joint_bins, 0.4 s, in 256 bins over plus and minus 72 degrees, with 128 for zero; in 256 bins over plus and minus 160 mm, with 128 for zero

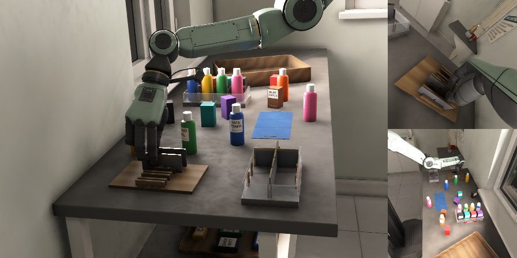R joints -17 39 46 34 -67 -77, 700 300 52, 12 -2 -99, 12 99 -1, 7, tips 19 42 149, 31 69 150, 8 68 150, -13 48 79. Torso joints 775. Base. Camera 393 1310 482, 18 -92 -34, -98 -17 -6

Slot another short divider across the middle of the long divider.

128 127 131 127 126 130 0 128 131 127 127 124 128 128 124 128 128 128 128 128 128 128 128
